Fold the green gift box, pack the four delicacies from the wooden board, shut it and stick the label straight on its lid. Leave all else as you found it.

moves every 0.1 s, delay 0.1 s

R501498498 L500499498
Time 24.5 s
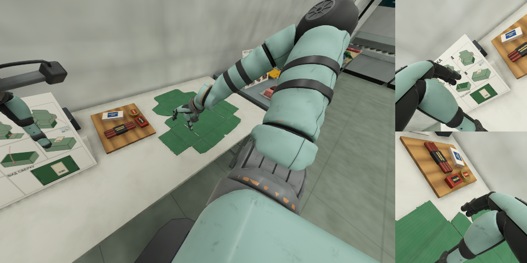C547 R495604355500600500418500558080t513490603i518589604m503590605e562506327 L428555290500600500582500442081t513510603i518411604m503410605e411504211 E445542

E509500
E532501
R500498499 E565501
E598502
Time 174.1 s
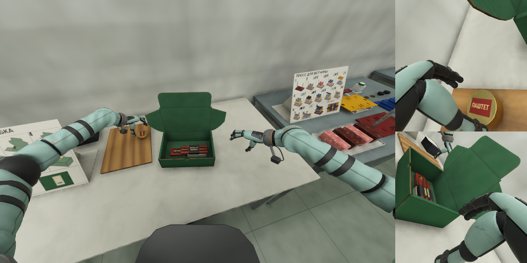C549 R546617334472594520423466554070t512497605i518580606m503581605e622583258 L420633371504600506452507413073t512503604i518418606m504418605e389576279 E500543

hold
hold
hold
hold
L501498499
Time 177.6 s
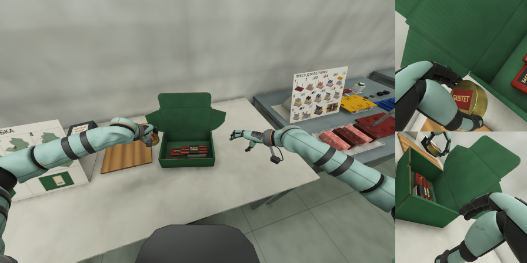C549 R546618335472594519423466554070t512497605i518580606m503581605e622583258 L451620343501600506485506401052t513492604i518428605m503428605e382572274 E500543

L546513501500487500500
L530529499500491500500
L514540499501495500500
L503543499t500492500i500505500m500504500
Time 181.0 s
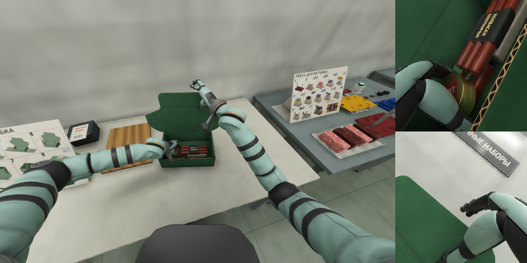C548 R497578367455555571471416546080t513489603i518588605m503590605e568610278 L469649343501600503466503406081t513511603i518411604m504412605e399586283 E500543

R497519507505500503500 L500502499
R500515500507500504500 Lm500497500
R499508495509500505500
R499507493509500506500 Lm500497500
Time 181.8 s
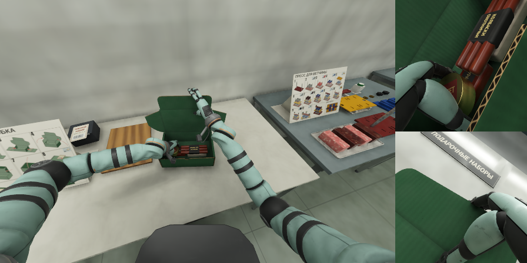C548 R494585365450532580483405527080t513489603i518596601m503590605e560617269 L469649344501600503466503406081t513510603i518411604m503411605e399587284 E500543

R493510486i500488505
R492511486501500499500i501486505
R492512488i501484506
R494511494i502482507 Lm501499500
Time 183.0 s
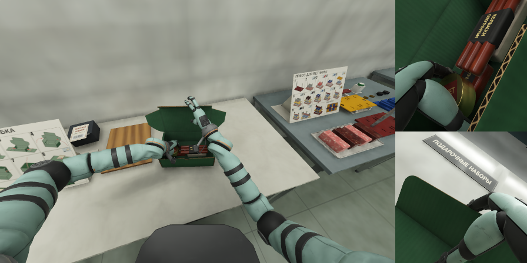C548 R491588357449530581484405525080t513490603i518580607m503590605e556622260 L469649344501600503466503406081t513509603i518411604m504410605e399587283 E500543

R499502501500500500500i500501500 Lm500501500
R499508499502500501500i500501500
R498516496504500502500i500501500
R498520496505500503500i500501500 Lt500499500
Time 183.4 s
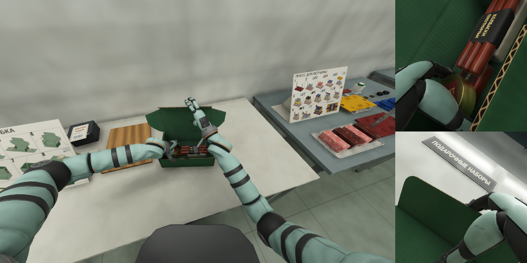C548 R491590356448527581486404523080t513489603i518586605m503590605e556622259 L469649344501600503466503406081t513510603i518411604m504410605e399586283 E500543

R499521498506501503500
R499521501506501503500i500499500
R498520504505500503500 Lm500501501
R499519506504500502500i500499500e499497507
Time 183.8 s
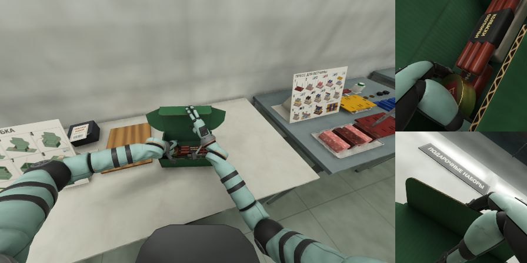C548 R491599356447517583492401514080t513489603i518587605m503590605e553623254 L469649344501600502466503406081t513509603i518411604m504410605e399586283 E500543

R501515506503500501500i500501500 Lt500499500
R511494500i501502499 Lt500498500
R524470493499499500500t500501500m500499500
R540468489492495499500 L500502499m499502501
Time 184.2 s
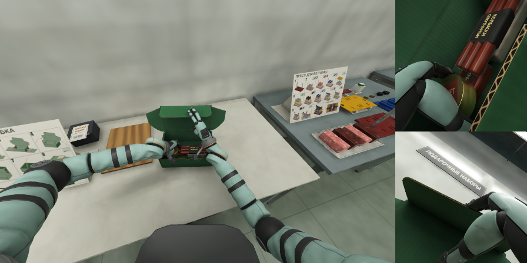C548 R494599356447513584493401511080t513489603i518587605m503590605e555623256 L469649343501600503466503406081t513509603i518411604m504410605e400586283 E500543

R551479489485490498500t500501501i499502500m500498500 Lt499497500
R556488489480486497500
R557494490478484497500t500502501m500498500
R555497493476483497500
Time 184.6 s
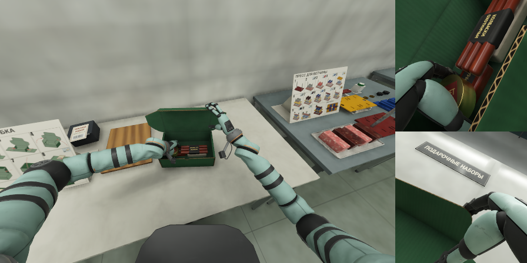C548 R512592352437530572487405529080t513490604i518587605m503588605e585618257 L469649343501600502466503406081t513508603i518411604m503410605e399586283 E500543

R551498498475482496500i500499500
R538502514474482496500
R527505532474484497500e513396551 Lm500502500
R518506546477486496500e481427555 Lt501499500
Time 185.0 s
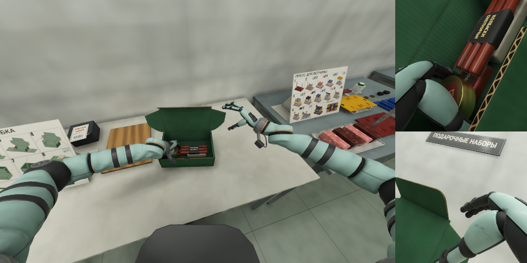C548 R533594353424556532470425559080t513492604i518586605m503587605e618578269 L469649344500600503466503406081t512507603i518411604m503410605e398587283 E500543

R506509553481488496500
R494511553487492496500
R487512551494496497500
R480518534499498499500 Lm500502501
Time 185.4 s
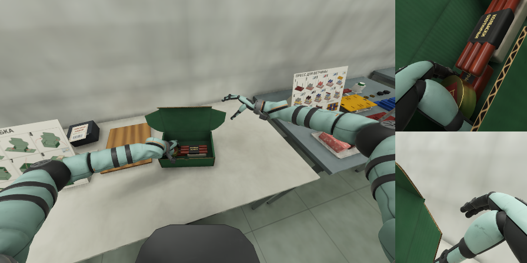C549 R535598374423564505457442569080t513492604i518586605m503587605e604558291 L469649343500600502466502406081t513507603i518411604m503410605e399586283 E500543

R473526512500497500500
R470531499500497500500 Lt501499500
R470532494501497499500
R478522495501497500500
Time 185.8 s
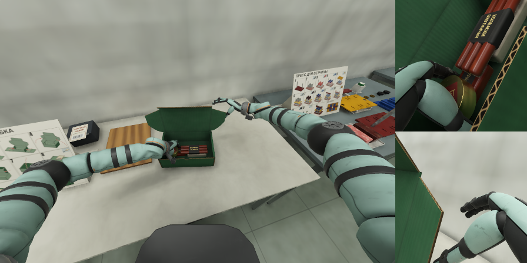C549 R525610380423564501453443567080t513492604i518586605m503587605e585567300 L469649343501600502466502406081t513507603i518411604m503410605e399586283 E500543

R490509497500499500500 Lm500503501
hold
hold
hold
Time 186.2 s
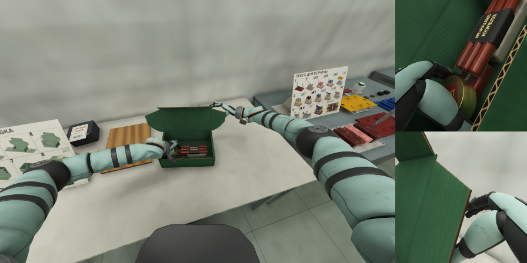C549 R521614379424564500452443566080t513492604i518586605m503587605e580571301 L469649343501600502466502406081t513507603i518411604m504410605e399586283 E500543

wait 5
Lm500503502
hold
hold
Lm500503501
hold
hold
hold
Lm500503500
hold
hold
hold
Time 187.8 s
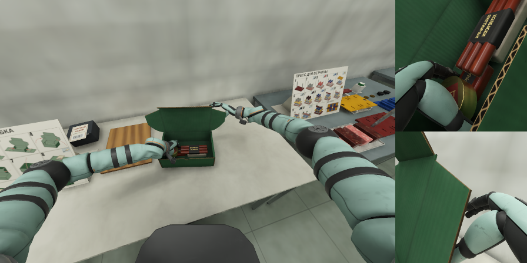C549 R521614379423564500452443566080t513492604i518586605m503587605e580571301 L469649343501600503466503406081t513507603i518411604m504410605e399586283 E500543

hold
hold
hold
Lm499503501
hold
hold
hold
hold
Lm500503501
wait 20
Lm500503502
L499503499
R500498497 L499504499
R500499491500501500500
R501499485500502500500
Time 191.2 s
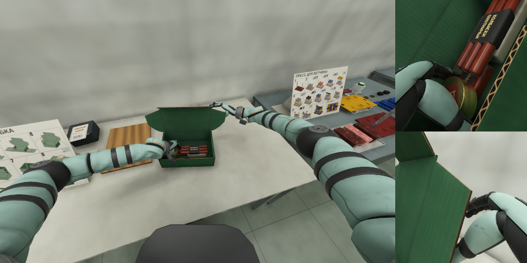C549 R521614379423564500452443566080t513492604i518586605m503587605e581571301 L469649343501600503466503406081t513507602i518411604m504411606e399586283 E500543

R501499482500503500500
R500499482500503500500 Lt500499500m500502500
R497499482500503500500
R494499482500503500500
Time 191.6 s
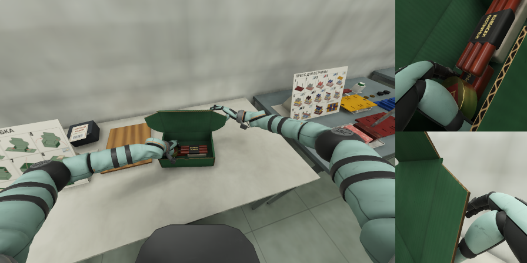C549 R521614372424565503454443568079t510495604i518586605m503587605e592570296 L469649343501600503466503406081t513507602i518411604m504411606e399586283 E500543

R490500484t505497500
R486500487t507497500
R483499491t508498500 Lt501499501m499500501
R482498494t508499500
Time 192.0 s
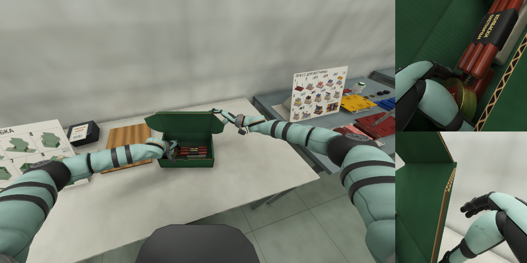C548 R518615366424565506456443569080t509492604i518586605m503587605e597571293 L469649343501600503466503406081t513507602i518411604m504412605e399586283 E500543

R481497498t508501501 Lm499499501
R481497500t508503501
R487498500
R497495500t507506502 Lm500498500
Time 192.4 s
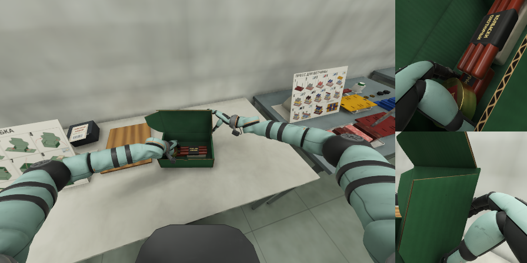C549 R511614365424565505456443569080t512488603i518586605m503587605e594572294 L469649343501600503466503406081t512507603i518411604m503412606e399586283 E500543

R515481501
R531466502t504506502 L499500499t502499500
R537461496t502505502 L499478499m499498500
R536465486t499502501 L499452499t501501500m499498500
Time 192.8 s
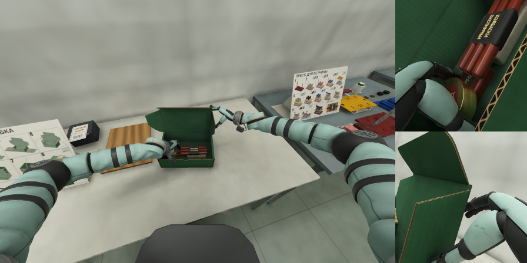C549 R517607365424565506456443569080t517492604i518586605m503587605e600566293 L469649343501600502466502406081t513506603i518411604m504411605e399586283 E500543

R523477466t496499500 L499439494500500499500t499504500m500499500
R509491448500500500500t495498499 L496438490501502495500t499501501i500502501m500503500e480465500
R498502443499501496500 L483445487505507484500t499502501i500501501m500502500
R490507448498503492500t498498499i500501500m500501500 L472455486508511474500t499500501i500502501m500502500
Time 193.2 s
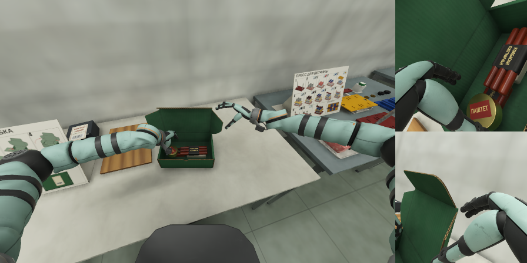C549 R527597352424565506457443570080t515493604i518586605m503587605e615558281 L468626341504600503465504406081t514509603i518411604m503410605e392574283 E500543

R486508469497503491500 L474470489507509477500
R486508490497503491500 L483483494504506484500
R488509501497503491500 L489490497503505489500
R490509502497503491500 L491491497503504490500
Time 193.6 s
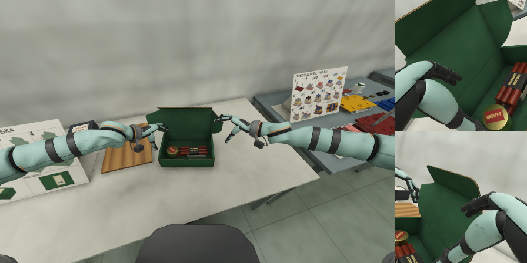C548 R523601339434574507453451574080t513491604i518588605m503588605e619558277 L460612338535593510458525413081t513508604i517413605m503412605e377565269 E500543

R490507500498503491500 L492490495502504490500
R489506499498504491500 L491490494502504491500
R489506499498504491500 L493490491502506490500e496476497
R489507501498504490500t500499500i500501500m500501500 L492491497503504491500t500499500m500502500e497487496
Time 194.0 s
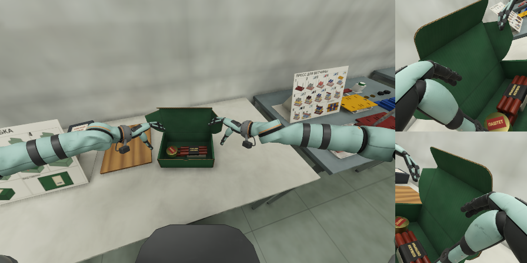C549 R519605339444583508452460578080t513491604i518588605m503588605e614555282 L456608336548587511457534417081t513508604i517413605m503412605e373559263 E500543

R487508502498504490500 L488490504504502491500e496522485
R486509503498504489500 L487489503503503490500
R486509503498504489500 L486488501504504489500
R486509503498504489500 L486487501504505489500
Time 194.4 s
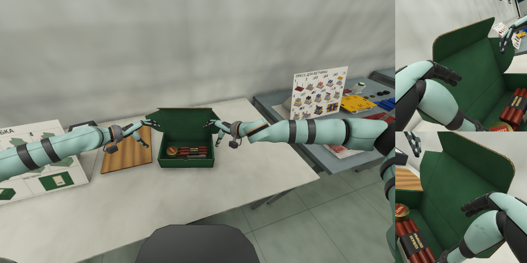C549 R514610340458591508451471582080t513491604i518589604m503588605e607553289 L452604336561579511458544421081t513507604i517413605m503414605e371564257 E500543

R487509503497504489500 L487488502504505489500
R485511504497505488500t500499500i500501500m500501500 L487489506504504490500
R477523506496508481500 L482489524503503493500e518533511
R470535508495510476500 L477491544501502496500e526528530
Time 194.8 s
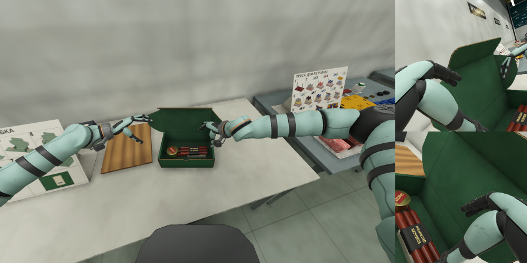C548 R508615342475597506453483586080t512490603i518589604m503589605e596550297 L446599338573567511461555426081t513507604i517413605m503414605e374580251 E500543

R478545506496507482500 L477495555500500498500e532518544
R492551502 L482497558e535505551
R501549499 L495502558e543499556
R504541497 L509508554e549493557
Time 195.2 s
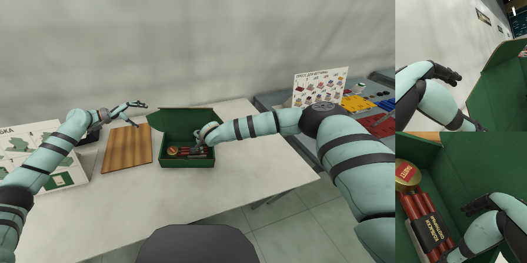C549 R500632344499600501459499591080t512489603i518588605m503589605e576557305 L437597357577564510462558428081t513507604i517413605m503414605e388588268 E500543

R503528497 L521519535500501501500e544495542
R501516498 L527527515500503501500
R499510499 L529531503500503501500
R499508500 L527529497500503502500
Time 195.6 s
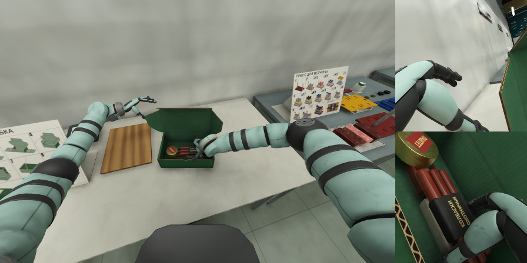C549 R500648344499600501459498591080t512490603i518588605m503589605e572567303 L442606376577563508460557429081t513507604i517413605m503414605e404587285 E500543

R500505500 L517517496500502501500
L507505499500501501500
Rm501502501
hold
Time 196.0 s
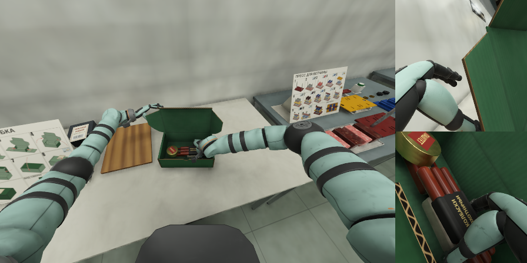C548 R500650346499600503459497591080t512489603i518588605m503588605e572569304 L450614376577564505457557430081t513507604i517413605m503414605e411590289 E500543

Rt501502501
Rm501504501
hold
Rt501503501 L501499501
Rm501505500
